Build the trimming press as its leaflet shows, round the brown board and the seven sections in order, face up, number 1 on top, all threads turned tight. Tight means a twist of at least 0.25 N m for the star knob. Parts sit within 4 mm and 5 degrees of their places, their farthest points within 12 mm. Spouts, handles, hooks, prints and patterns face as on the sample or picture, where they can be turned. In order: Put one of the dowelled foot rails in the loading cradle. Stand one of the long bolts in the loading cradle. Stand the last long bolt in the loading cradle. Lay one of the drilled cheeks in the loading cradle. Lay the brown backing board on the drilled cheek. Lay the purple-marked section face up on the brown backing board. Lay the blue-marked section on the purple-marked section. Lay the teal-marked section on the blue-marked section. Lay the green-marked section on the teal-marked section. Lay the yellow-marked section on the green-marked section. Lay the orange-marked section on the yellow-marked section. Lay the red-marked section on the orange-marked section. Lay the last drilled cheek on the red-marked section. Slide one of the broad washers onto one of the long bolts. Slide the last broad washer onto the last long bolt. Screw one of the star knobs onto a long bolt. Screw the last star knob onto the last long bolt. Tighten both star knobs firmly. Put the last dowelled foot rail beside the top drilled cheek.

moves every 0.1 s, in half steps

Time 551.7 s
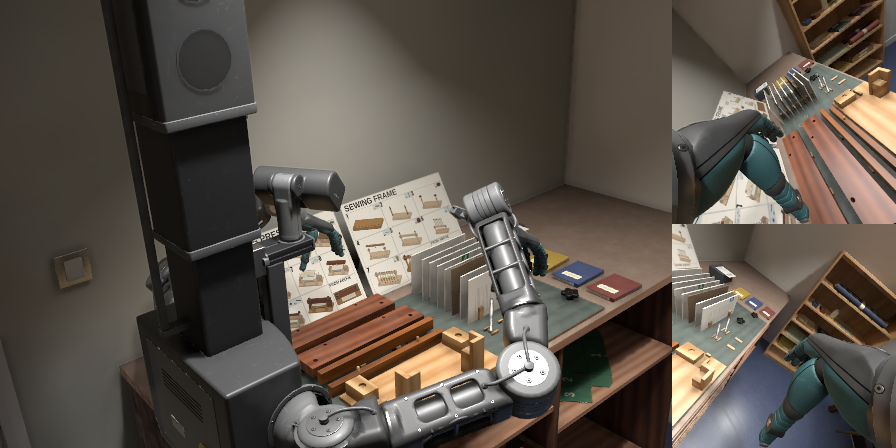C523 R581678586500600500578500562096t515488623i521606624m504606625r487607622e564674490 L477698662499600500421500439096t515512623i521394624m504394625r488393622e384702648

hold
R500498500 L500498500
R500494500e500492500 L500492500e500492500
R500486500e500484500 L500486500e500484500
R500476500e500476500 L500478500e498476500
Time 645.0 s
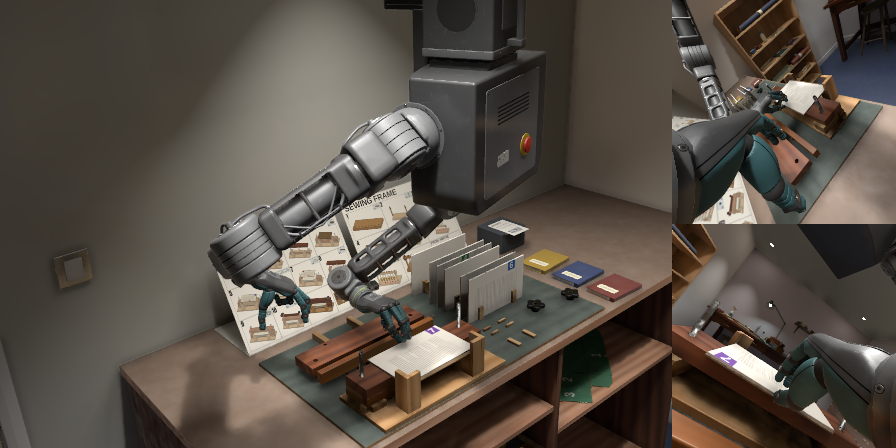C523 R525740633541575447546433441012t515533625i524559626m507560626r490540566e560670690 L456715618501600500404501471086t515504624i524403625m506403625r490460566e452631536

R488496521t501502500
R478484532t501502500
R477470540t500501500
R499464546t500499500
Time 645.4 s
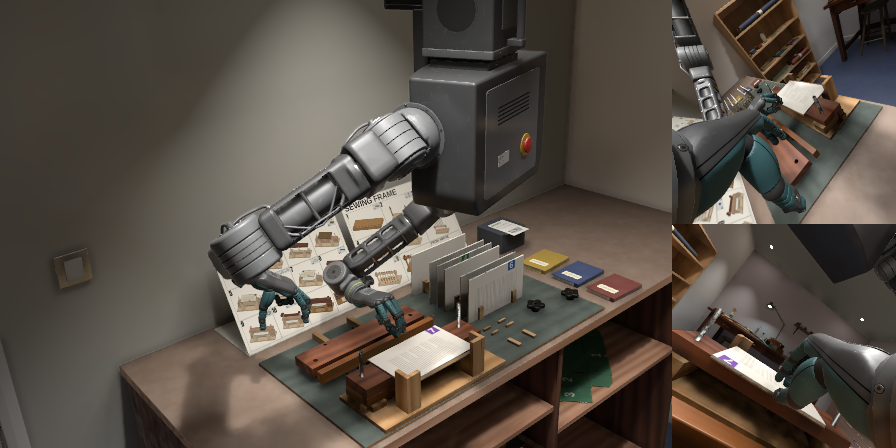C523 R522737638541574447546433442009t515535625i524559626m507560626r490540566e558669692 L456715618501600500404501471086t515504624i524403625m506403625r490460566e452631536

R528462554502500500500e544490573
R565462566507500505500e577484603
R588462576511500509500e604476613
R606466580517500514500e625468607
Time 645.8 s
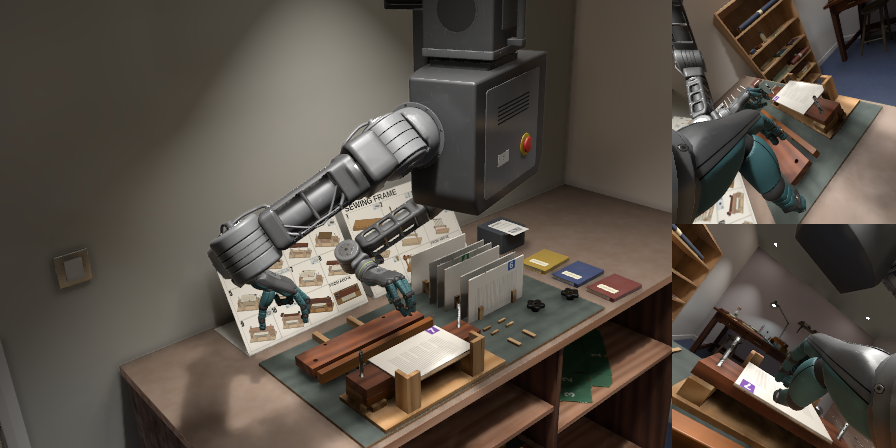C523 R532730651538578451548438438011t515534625i524559626m507560626r490540566e573666711 L456715618501600500404501471086t515504624i524403625m506403625r490460566e452631536

R612470579522500517500e628454595
R614472581524500517500
R615476582524498519500
R615482582524498519500
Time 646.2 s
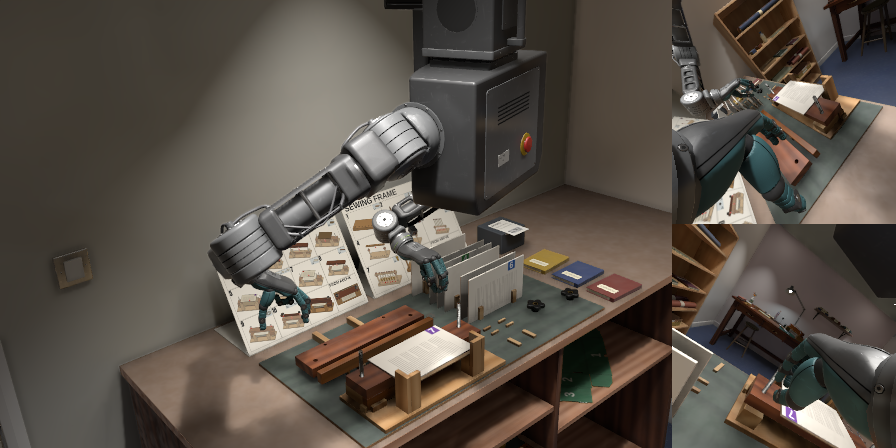C523 R555725669528590465555456429011t515534625i524559626m507560626r490540566e599654728 L456715618501600500404501471086t515504624i524403625m506403625r490460566e452631536

R615484582524500519500
R615486582524500519500
R617488582526500519500
R616494580526500519500
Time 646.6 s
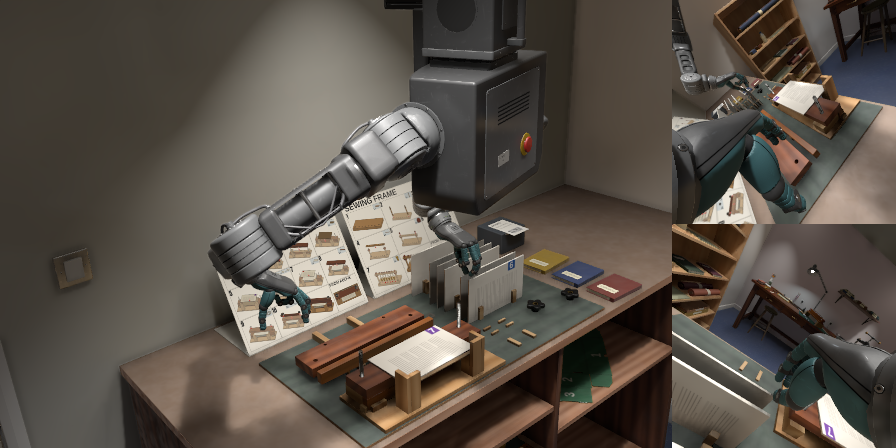C523 R578722686514597482560477423011t515534625i524559626m507560626r490540566e623633736 L456715618501600500404501471086t515504624i524403625m506403625r490460566e452631536

R610498577526500519500
R586502560522500517500
R558506541519498512500
R530508520511498507500
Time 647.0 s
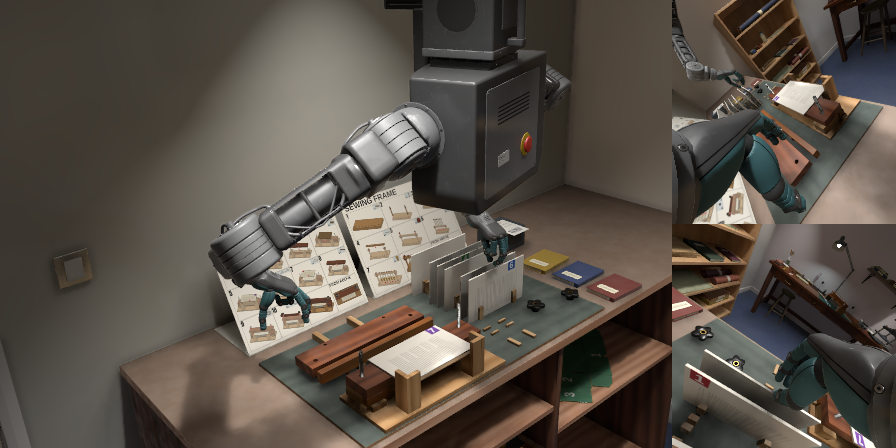C523 R595723699502600498562497421011t515534625i524559626m507560626r490540566e636613737 L456715618501600500404501471086t515504624i524403625m506403625r490460566e452631536

R513504508506500505500
hold
hold
hold
